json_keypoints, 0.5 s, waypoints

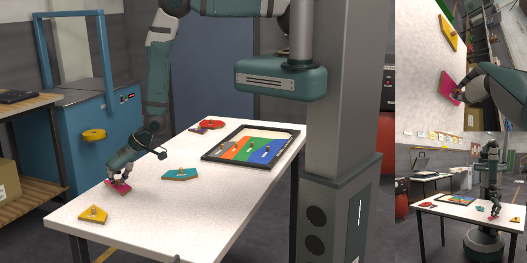R 451 397 831, 42 -10 -90, 24 97 0, 1, tips 15 36 125, 16 60 125, 7 44 67. Base. Camera -569 985 1369, 70 -64 -32, -69 -72 -5
{"arm": {"points": [400.4, 409.4, 939.2, 448.7, 387.0, 831.1, 453.7, 407.5, 831.2], "thumb": [15.1, 35.7, 124.6], "index": [15.7, 59.9, 125.2], "middle": [6.8, 43.8, 67.2]}, "base": [0.0, 0.0, 0.000]}

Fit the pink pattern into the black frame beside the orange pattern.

{"arm": {"points": [400.9, 410.0, 947.2, 449.2, 387.6, 839.1, 454.1, 407.5, 839.1], "thumb": [15.1, 41.6, 122.5], "index": [16.5, 54.2, 123.7], "middle": [6.7, 43.7, 66.4]}, "base": [-0.2, 0.0, 0.000]}
